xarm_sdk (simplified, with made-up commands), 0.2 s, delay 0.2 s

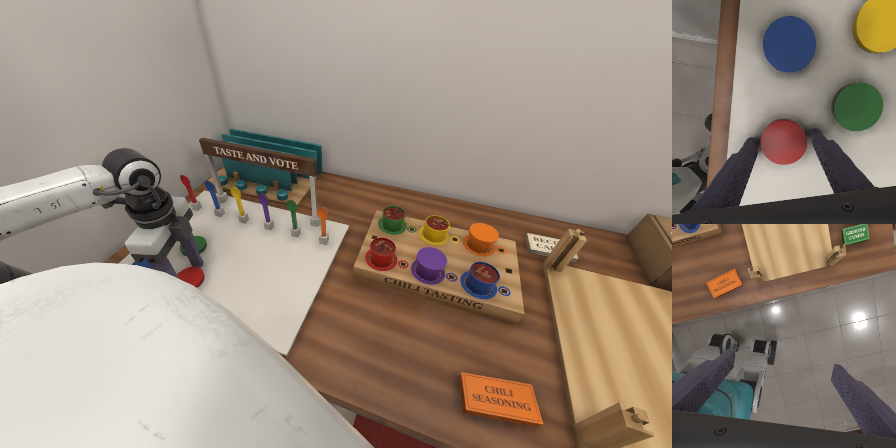R 299 -250 386, 0 0 -100, 0 -100 0, 128. L 202 550 23, 0 0 -100, 77 64 -1, 72. Base. Head 43 42. Camera 131 56 526, 54 50 -67, 68 -74 0
right.set_servo_cartesian([299.4, -250.4, 386.3, -180.0, 0.0, 0.0])
right.set_gripper_position(850)
left.set_servo_cartesian([202.5, 549.7, 22.8, -179.7, -0.1, 129.5])
left.set_gripper_position(478)
base.move(0.0, 0.0, 0.0)
head.move(42.6, 42.4)

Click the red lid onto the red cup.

right.set_servo_cartesian([299.4, -250.4, 386.2, -180.0, 0.0, 0.0])
left.set_servo_cartesian([202.5, 549.8, 22.7, -179.7, 0.0, 129.5])
left.set_gripper_position(345)
